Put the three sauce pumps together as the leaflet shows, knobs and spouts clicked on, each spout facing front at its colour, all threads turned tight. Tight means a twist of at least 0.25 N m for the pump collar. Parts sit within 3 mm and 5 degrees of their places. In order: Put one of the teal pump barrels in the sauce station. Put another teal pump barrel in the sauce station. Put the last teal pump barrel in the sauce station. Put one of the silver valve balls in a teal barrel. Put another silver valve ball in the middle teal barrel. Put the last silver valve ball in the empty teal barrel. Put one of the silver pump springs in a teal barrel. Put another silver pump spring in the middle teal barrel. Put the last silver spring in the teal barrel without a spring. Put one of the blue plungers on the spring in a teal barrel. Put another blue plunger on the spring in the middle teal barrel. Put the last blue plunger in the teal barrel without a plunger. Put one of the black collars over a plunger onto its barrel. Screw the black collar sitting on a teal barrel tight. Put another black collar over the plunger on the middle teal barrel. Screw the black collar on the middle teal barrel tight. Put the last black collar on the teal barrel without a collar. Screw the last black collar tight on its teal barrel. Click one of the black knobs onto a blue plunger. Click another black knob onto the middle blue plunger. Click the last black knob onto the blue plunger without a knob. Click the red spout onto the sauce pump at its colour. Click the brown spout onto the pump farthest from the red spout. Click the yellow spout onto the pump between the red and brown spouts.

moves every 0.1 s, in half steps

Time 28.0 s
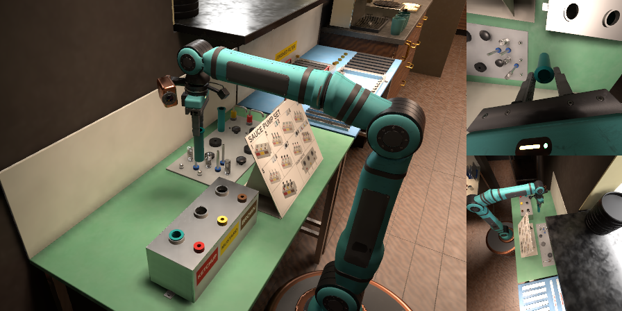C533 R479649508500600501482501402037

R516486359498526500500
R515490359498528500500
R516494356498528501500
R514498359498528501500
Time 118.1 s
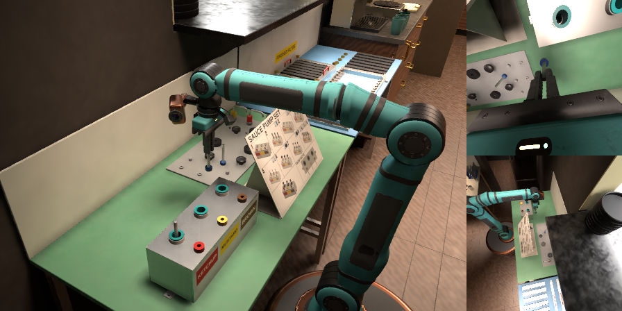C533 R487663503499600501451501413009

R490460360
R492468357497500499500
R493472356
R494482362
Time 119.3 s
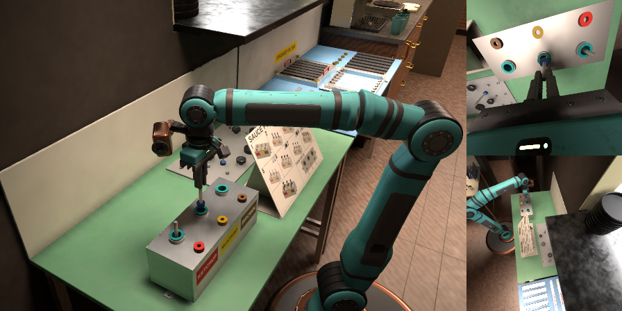C533 R484661457500600500451500413009

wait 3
R503498501
hold
hold
R503508501
R503518501
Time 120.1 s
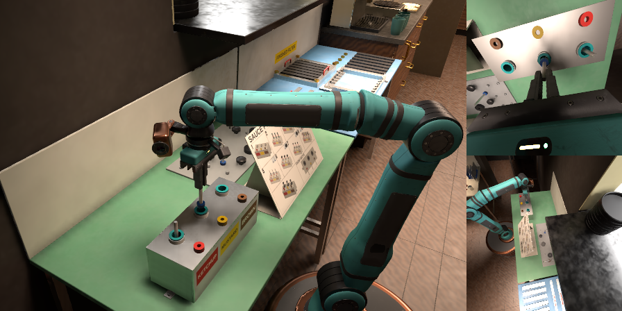C533 R484662458500600500451500413009

R503522501
R502522499
R502518499
R502514499
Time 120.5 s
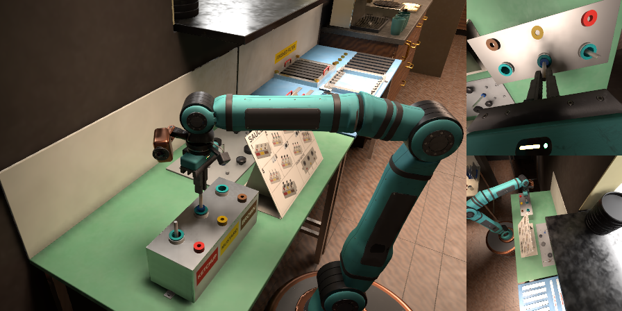C533 R484666458500600500451500413009

hold
hold
hold
hold
R503512501
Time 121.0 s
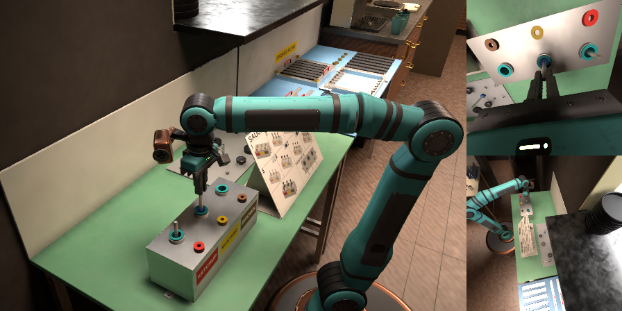C533 R484667458500600500451500413009

R503526501
R502542499
R502546499
R502540499
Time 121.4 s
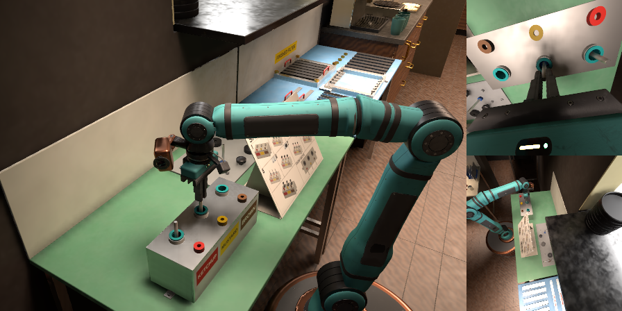C533 R484673458500600500451500413009

R503530501500500500517
hold
R502506499
hold
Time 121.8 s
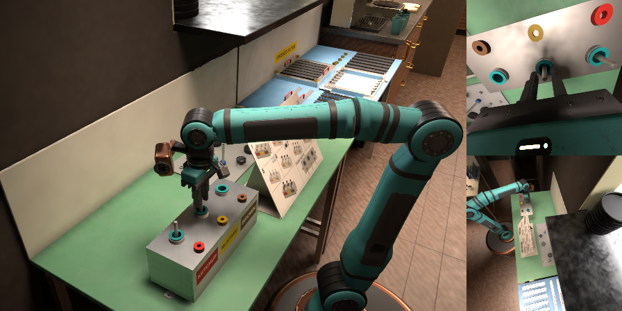C533 R484676458500600500451500413026

R502496499
R503482501
R503464501
R503446505
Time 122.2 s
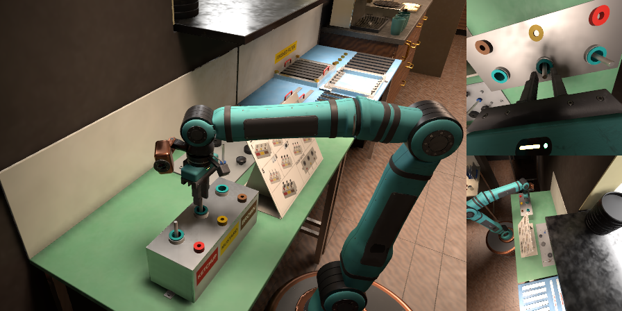C533 R484673458500600500451500413026

R504434514
R507436537
R510446566500500500504
R515462597
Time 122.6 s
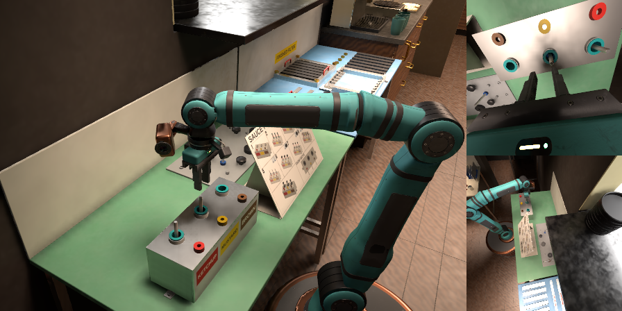C533 R485664465500600500451500413030

R517476624
R521490638
R522500645
R522508647
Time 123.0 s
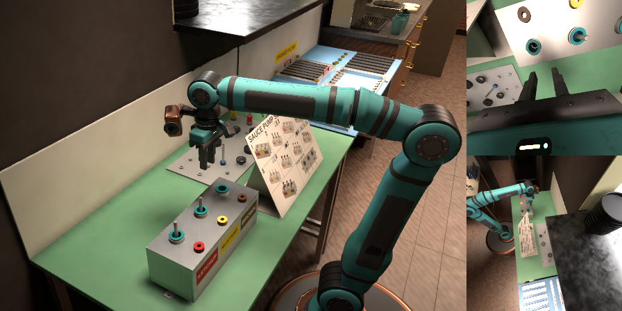C533 R488662486500600499451499413030

R522512650
R522518650
R521522650
R522526647
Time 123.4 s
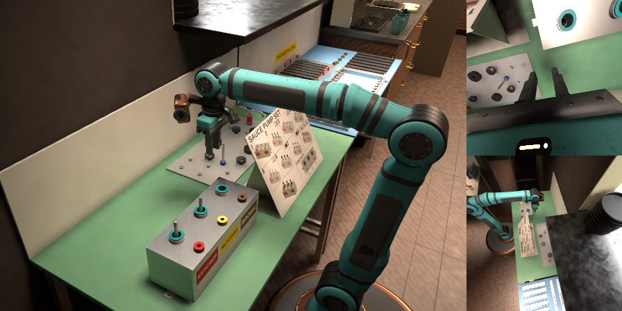C533 R490665507500600499450499413030

R521528646
R521532646
R521536646
R521540646
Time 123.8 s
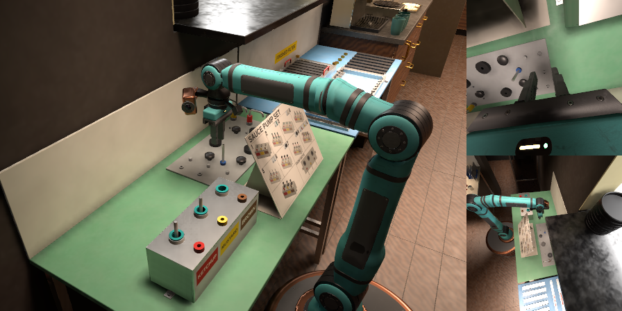C533 R494671533500600499450499413030

R521544643
R519550635
R518554624
R514556603
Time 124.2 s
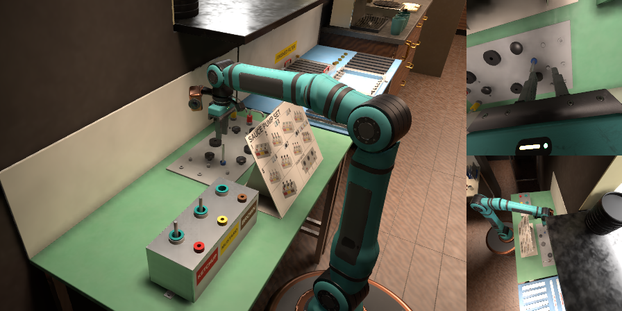C533 R497679555500600499451499413030

R512554579
R509546551
R505536527
R502522511
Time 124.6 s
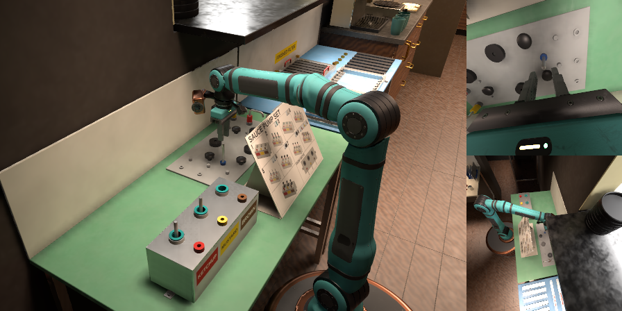C533 R498686564500600499450499413030

hold
hold
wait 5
R500496496
hold
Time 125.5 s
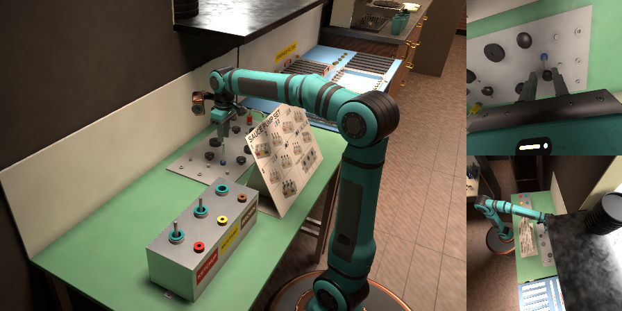C533 R498687564500600500451500413030

hold
hold
hold
R502516499
R502532499
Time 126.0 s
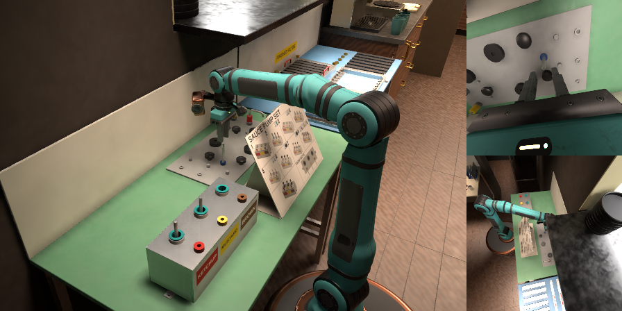C533 R497687564500600500451500413030

R502550499
R502554499
R502546499
R503534498
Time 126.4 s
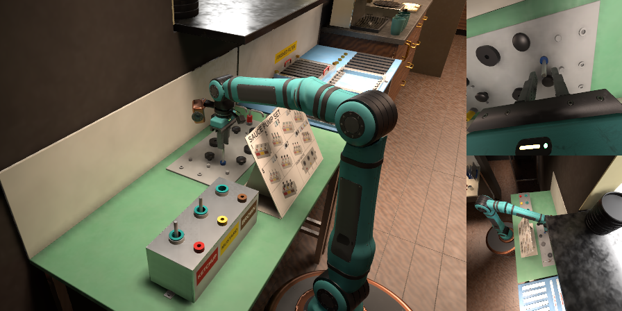C533 R498696564500600500451500413030

hold
hold
R501502497
R499500498500500500470
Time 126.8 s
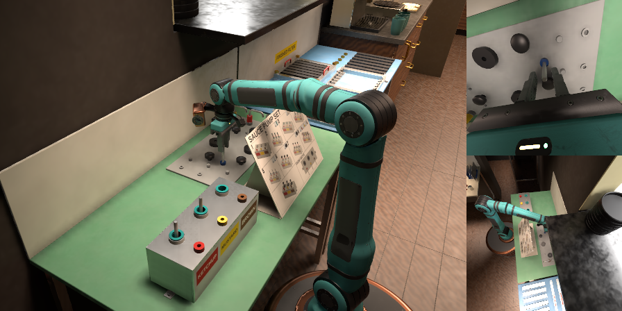C533 R498698564500600500451500413030

hold
hold
hold
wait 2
R501482497
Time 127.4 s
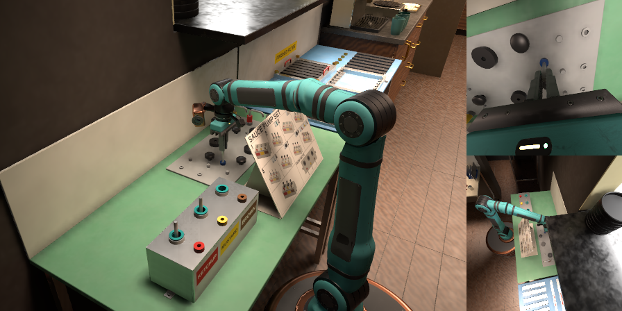C533 R498698564500600500451500413009

R501464495
R503442482
R502426464
R502416436
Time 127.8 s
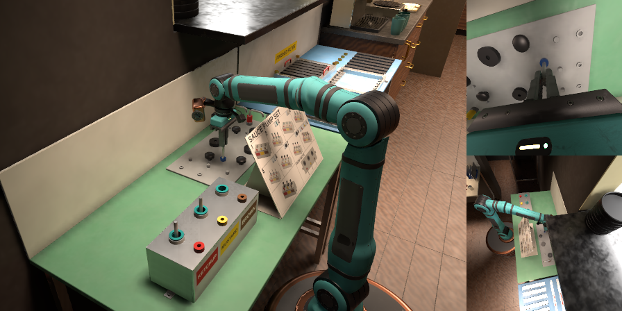C533 R498691562500600500451500413009

R501414409
R502418391
R502422379
R502428374
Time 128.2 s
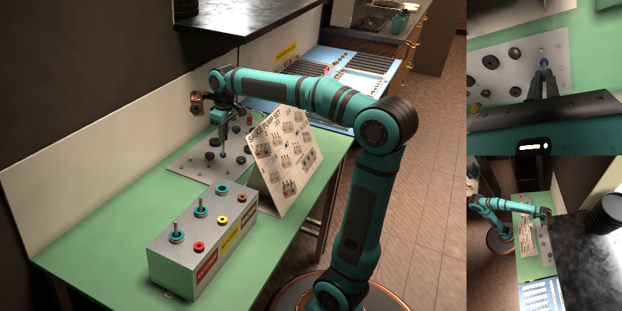C533 R498680549500600500451500413009

R503434370
R502440368
R503444366
R503446366
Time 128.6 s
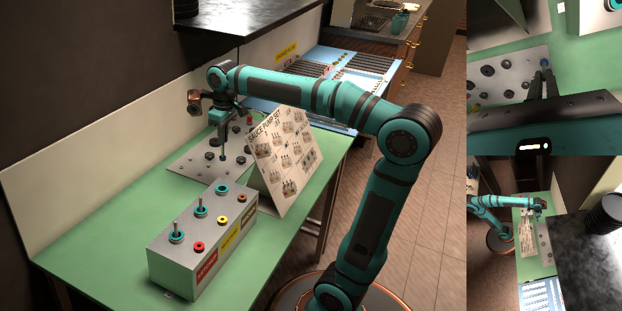C533 R498668525500600501451501413009

R504450365
R503454363
R503458363
R502468368
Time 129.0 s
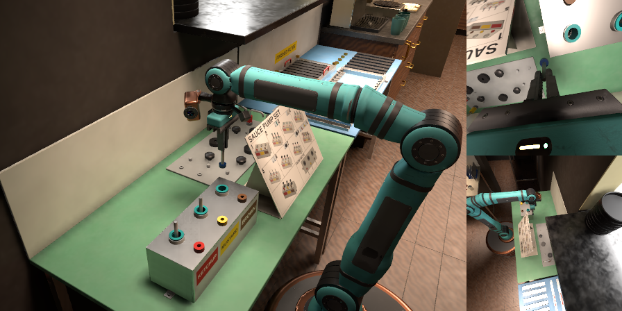C533 R498661503500600501451501413009

R503476379
R504492400
R503504420
R501516449
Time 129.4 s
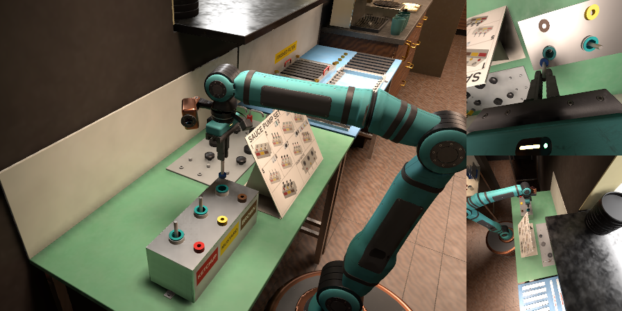C533 R498659486500600501451501413009

R501518469
R501514486
hold
hold
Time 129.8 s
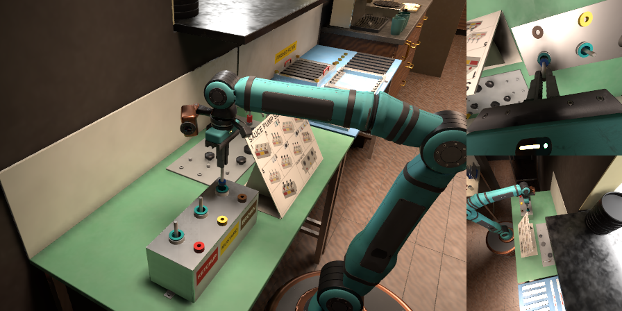C533 R498661483500600500451500413009

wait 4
R503498501
hold
hold
hold
R502506499
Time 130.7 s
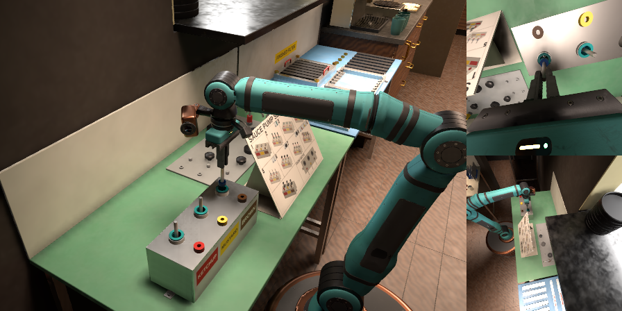C533 R498662483500600500451500413009

R503516498
R503522498
R502520499
R502516499
